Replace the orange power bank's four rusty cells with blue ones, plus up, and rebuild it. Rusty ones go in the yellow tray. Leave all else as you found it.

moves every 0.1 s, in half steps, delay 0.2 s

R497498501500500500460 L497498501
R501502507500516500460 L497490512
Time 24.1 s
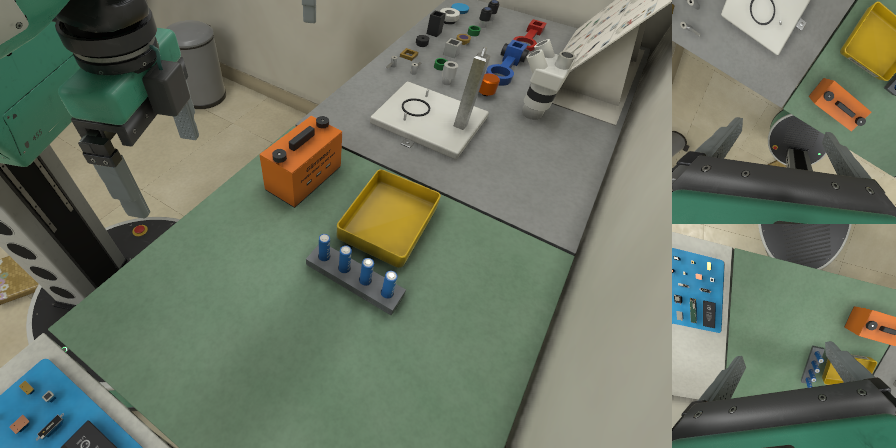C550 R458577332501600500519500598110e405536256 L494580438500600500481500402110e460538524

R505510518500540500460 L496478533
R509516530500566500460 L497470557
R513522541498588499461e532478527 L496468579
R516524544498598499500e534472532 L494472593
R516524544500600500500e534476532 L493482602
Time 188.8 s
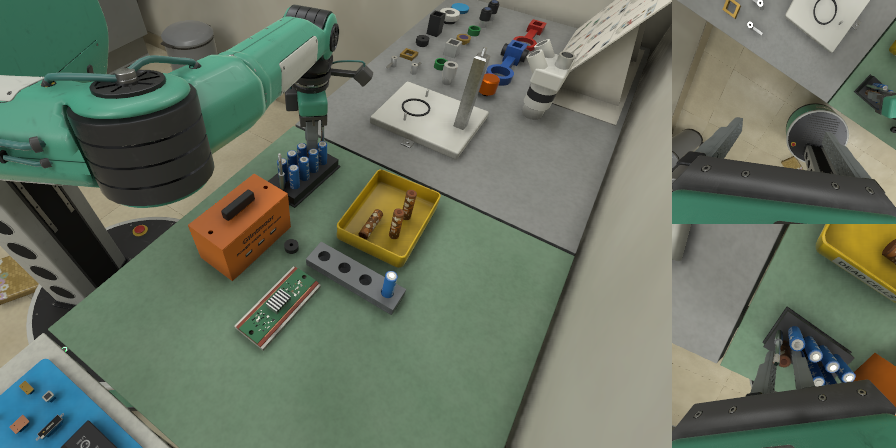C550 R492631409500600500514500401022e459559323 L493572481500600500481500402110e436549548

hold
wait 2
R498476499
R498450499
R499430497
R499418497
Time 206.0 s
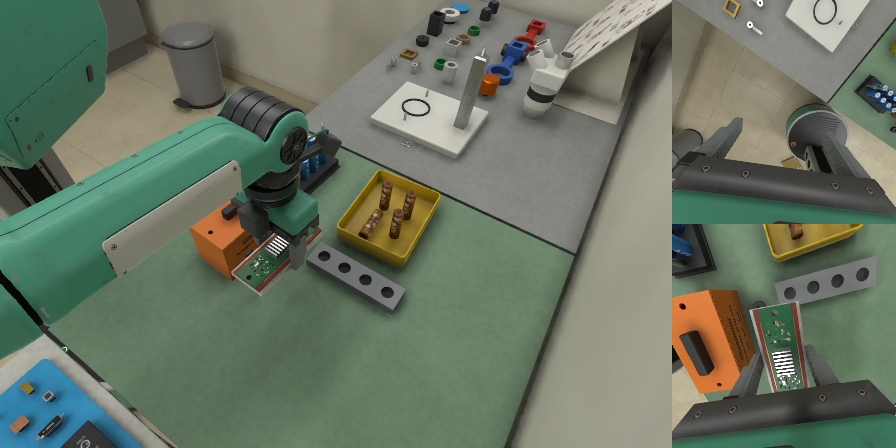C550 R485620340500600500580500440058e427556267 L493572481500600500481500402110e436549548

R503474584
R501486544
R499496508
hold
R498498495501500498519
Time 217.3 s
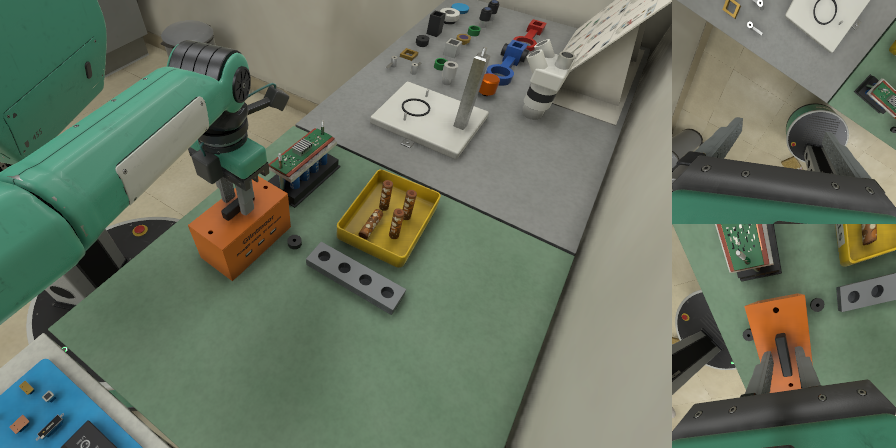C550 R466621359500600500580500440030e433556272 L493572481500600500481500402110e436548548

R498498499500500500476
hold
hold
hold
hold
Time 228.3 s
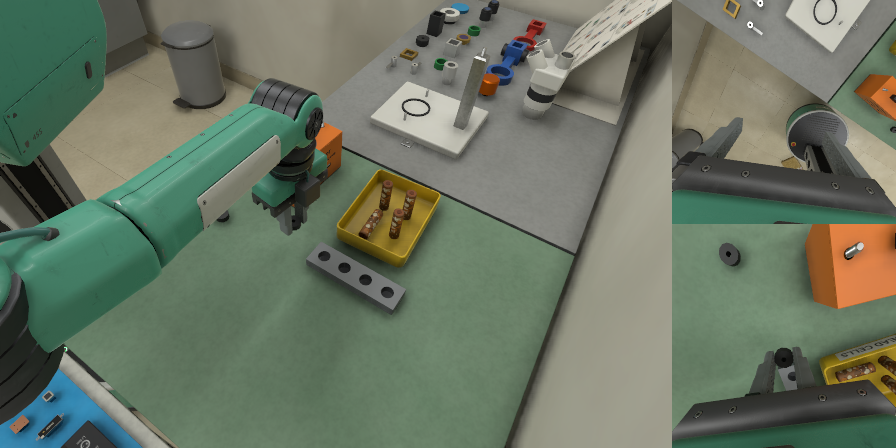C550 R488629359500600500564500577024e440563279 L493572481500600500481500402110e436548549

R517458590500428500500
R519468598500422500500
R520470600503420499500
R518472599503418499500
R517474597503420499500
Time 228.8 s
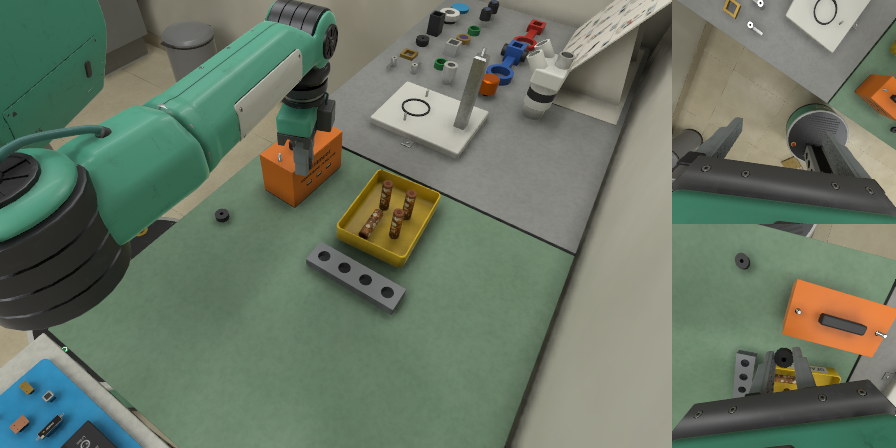C550 R492615380500600499512501599024e450557297 L493572481500600500481500402110e436548549

R516478588500428500500
R513482575500438500500
R509490559501452498500
R506498537501468498500
R502500516501484498500
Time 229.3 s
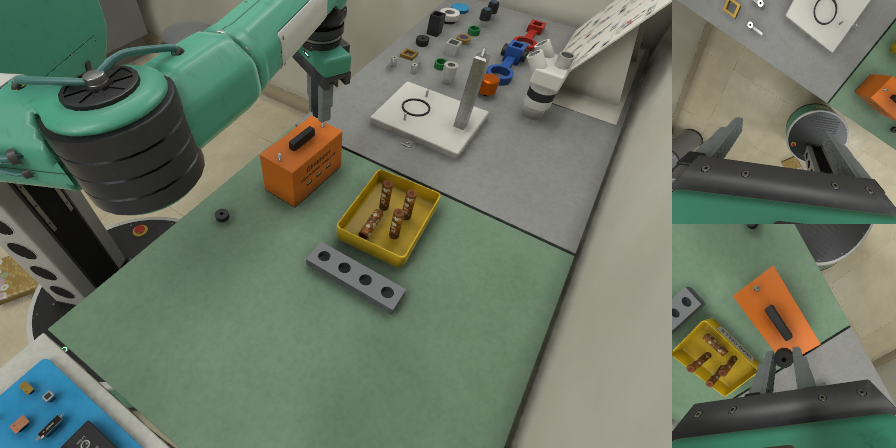C550 R497609406499600499445500583024e459556320 L493572481500600500481500402110e436548548

hold
hold
hold
hold
R496514498
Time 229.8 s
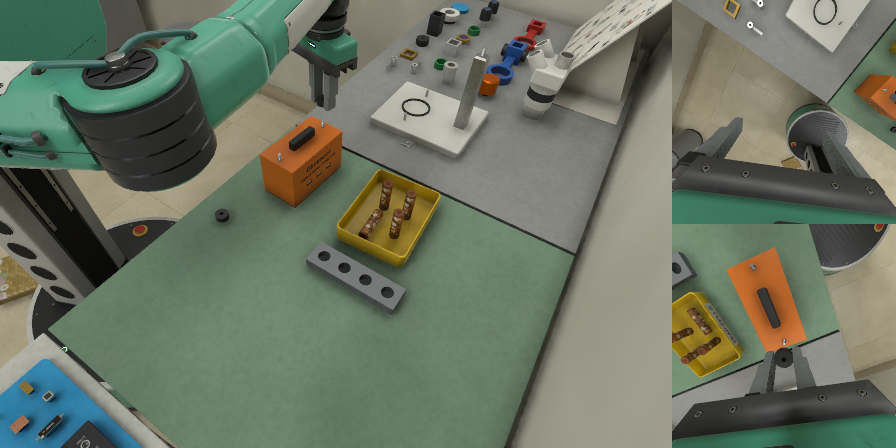C550 R498609411500600499433501574024e460556326 L493572481500600500481500402110e436548548

R496530498
R496534498502500501500
R497528497
R497520497
R496516498
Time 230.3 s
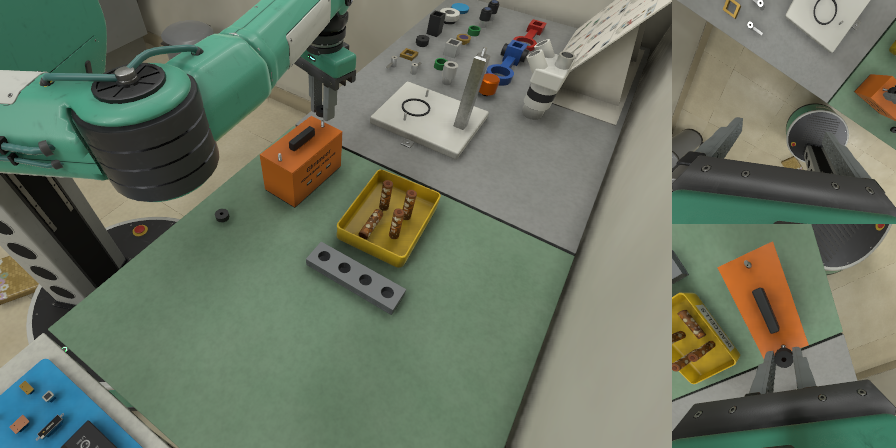C550 R498614411500600500433500574024e460559325 L493572481500600500481500402110e436548549

R497514501
R498514499
R497508497
R496502498
hold
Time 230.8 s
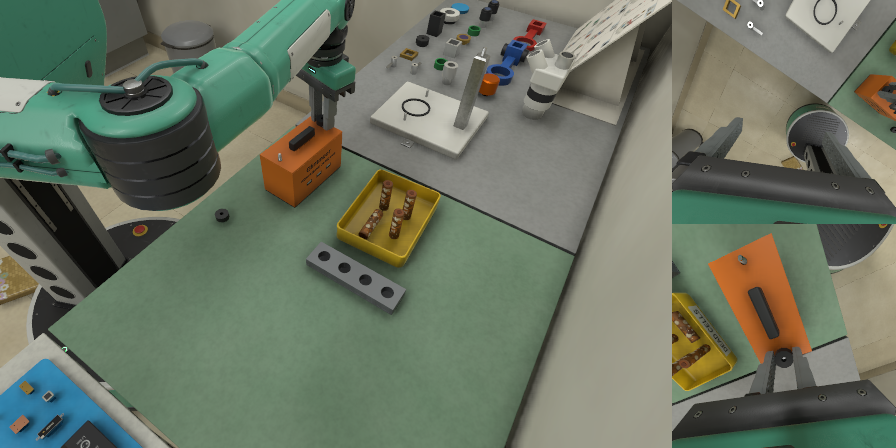C550 R498619411500600500433500574024e460562325 L493572481500600500481500402110e436548549

hold
R496502498500550500508
R496502498500598500500e500490504
R498502499500614500500
R498502499499618502500
R498502499500618500500
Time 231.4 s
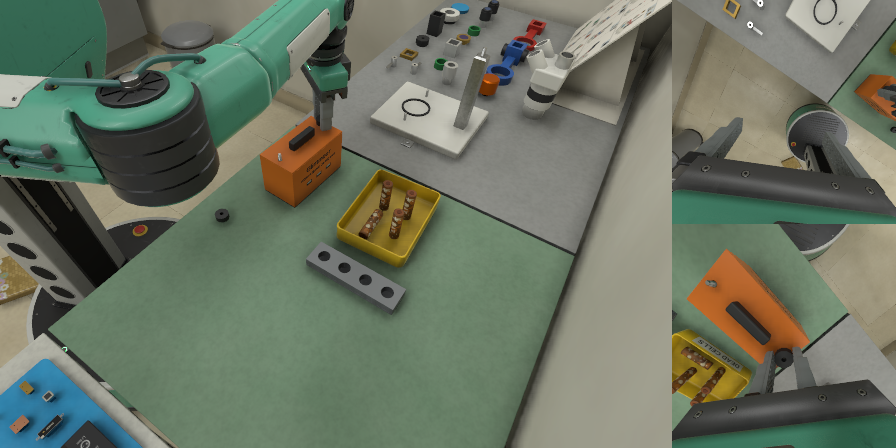C550 R498620411500600500474500597024e460560325 L493572481500600500481500402110e436548548

R498502499498618499500
R498502499498618499500
R498502499500616500500
R498502499500616500500
R498502499500618500500
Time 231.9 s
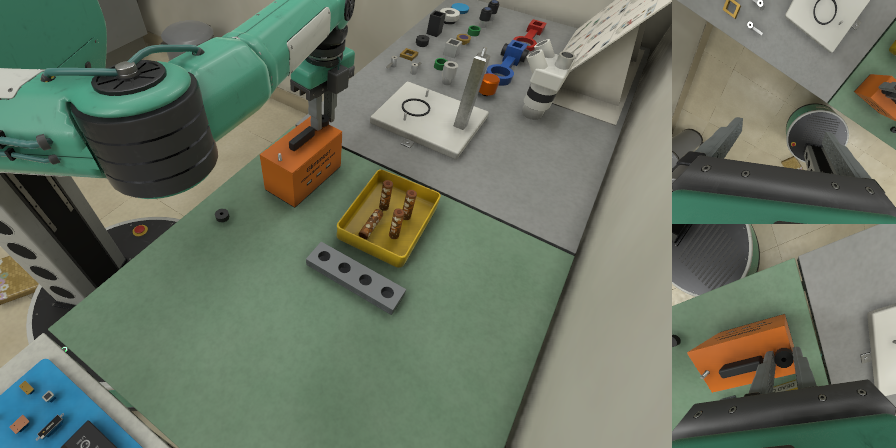C550 R498620411500600500575500566024e460559326 L493572481500600500481500402110e436548548

R498502499498620499500
R498502499498618499500
R498502499498618499500
R498502499501616498500
R499502497501618498500
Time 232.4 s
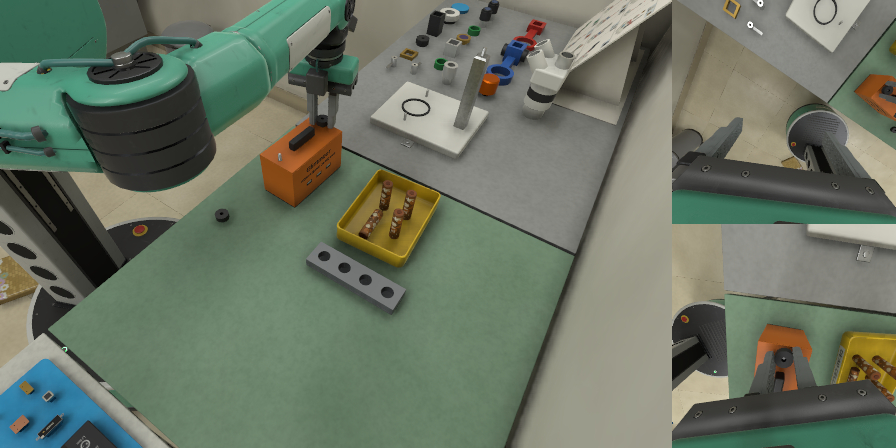C550 R498620411500600500593500462024e460557326 L493572481500600500481500402110e436548548

R499500497498618499500e499486506
R499500497498620499500
R499500497498618499500
R499500497498616499500
R499500497498616499500
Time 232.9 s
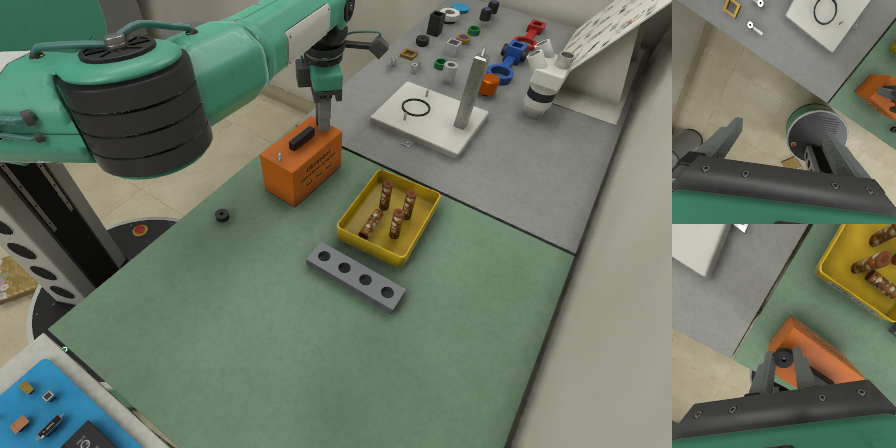C550 R498620411500600500506500400024e459553326 L493572481500600500481500402110e436548548

R499500497498616499500
R499500497498618499500
R497500497498618499500e498480510
R497500497498608499510
R497500497500568500506
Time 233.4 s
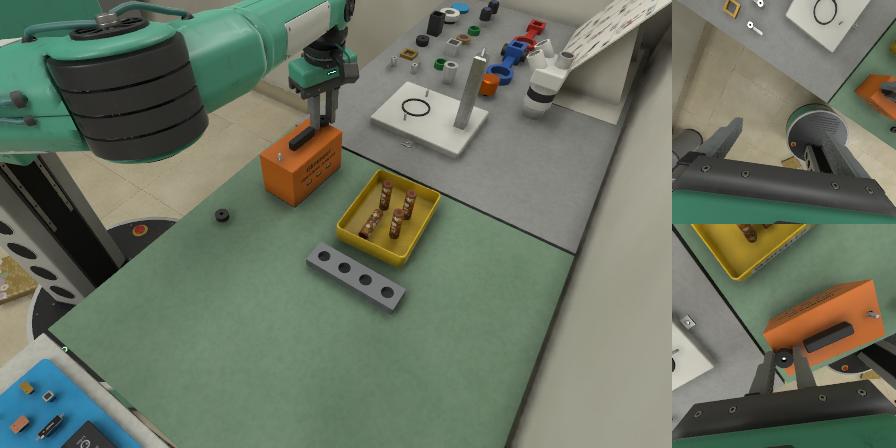C550 R498620411500600500413500450024e459550327 L493572481500600500481500402110e436548548

hold
R498498499
R497498501500492500500
R497498501500450500500
R498498499500406500500
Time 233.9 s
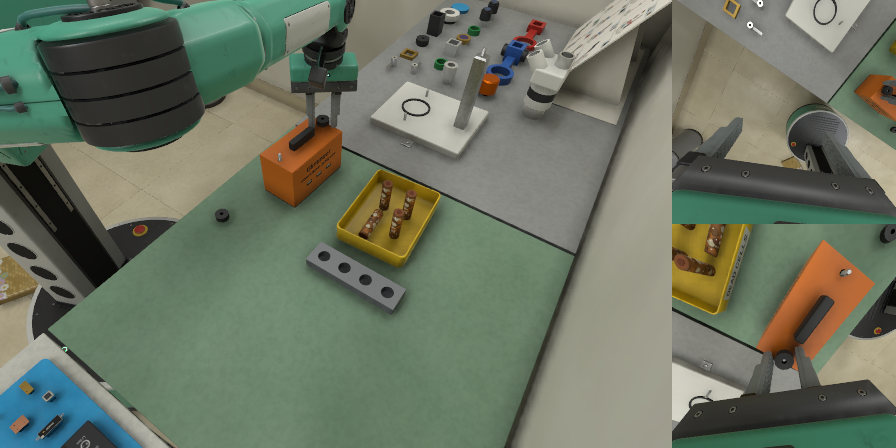C550 R498620411500600500401500488030e458547327 L493572481500600500481500402110e436548548

R499498497500388500500
R497498497500384500500
R496498498502382501500
R498498499503384499500
R498498499503384499500
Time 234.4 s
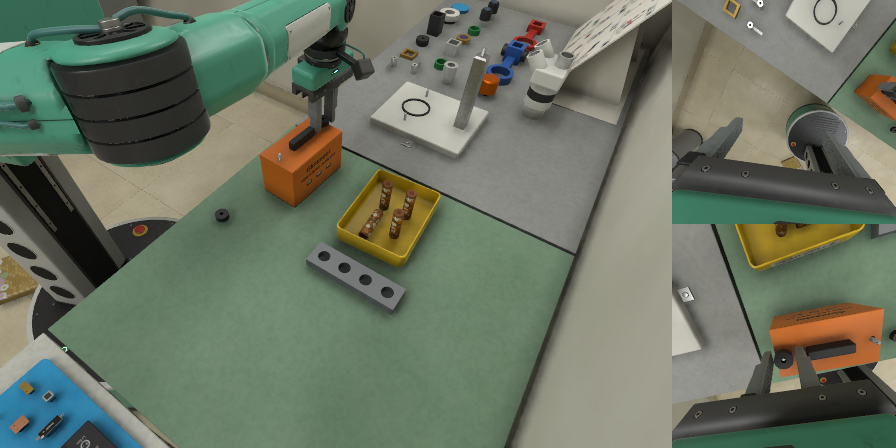C550 R498620411500600499449499414030e459551327 L493572481500600500481500402110e436548548

R498498499502384501500
R499498497500384500500
R496498498500386500500
R496498498502384501500
R498498499502384501500
